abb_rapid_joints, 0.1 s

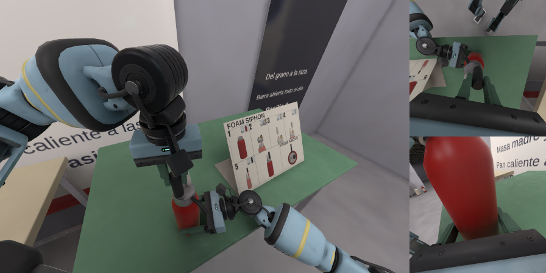R joints 68 20 -68 94 -64 46 -75, 377 122 55, -30 93 -19, 95 30 0, 76. L joints 130 35 -77 123 -69 101 -66, 367 119 269, 0 0 -100, -39 92 0, 25. Torso joints 403. Base. Head 12 37. Camera 200 18 522, 78 17 -60, 21 -98 0
T_ROB_R: MoveAbsJ [68.1,20.0,-68.3,94.3,-63.9,45.9,-74.5], vmax, fine, tool0;
T_ROB_R: g_MoveTo 75.7;
T_ROB_L: MoveAbsJ [130.1,34.9,-76.7,122.7,-69.3,101.3,-65.7], vmax, fine, tool0;
T_ROB_L: g_MoveTo 24.9;
Set_torso [402.7];
Set_base [0.0,0.0,0.0];
Set_head [12.1,37.1];

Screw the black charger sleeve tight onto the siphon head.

T_ROB_R: MoveAbsJ [68.1,20.0,-68.3,94.4,-63.9,45.9,-74.5], vmax, fine, tool0;
T_ROB_R: g_MoveTo 64.6;
T_ROB_L: MoveAbsJ [127.4,34.6,-73.6,122.8,-70.2,103.2,-92.5], vmax, fine, tool0;
T_ROB_L: g_MoveTo 15.0;
Set_head [11.9,37.1];
